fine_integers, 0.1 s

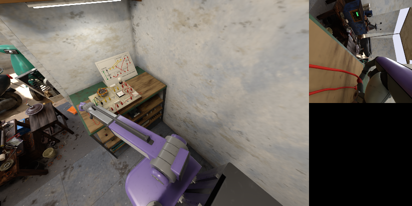R 874 188 899, 56 -35 -75, 60 80 7, 0, tips 18 37 104, 22 58 104, 7 32 71, -8 28 65, -17 31 57. Base. Head -42 50. Camera 14 120 1673, 48 -43 -76, -67 -74 0
87437,18756,89871,8035,22912,-2052,0,1755,3724,10354,2178,5753,10373,665,3225,7126,-775,2825,6545,-1676,3067,5706,0,0,0,-7338,8659

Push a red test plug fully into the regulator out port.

87159,18343,94498,10717,22681,-1794,17,1787,4323,10063,2050,5060,9956,664,3210,7023,-776,2809,6305,-1641,3135,5688,0,-6,-2,-7337,8659
